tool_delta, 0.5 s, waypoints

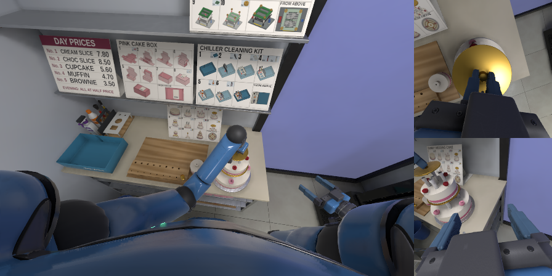R 482 649 198, -36 40 84, 92 0 40, 94. L 157 630 373, 21 94 27, 79 0 -61, 18. Base. Camera 940, 0 82 58, 100 0 0

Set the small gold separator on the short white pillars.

R500499500 L496502512500500500483 B500500500
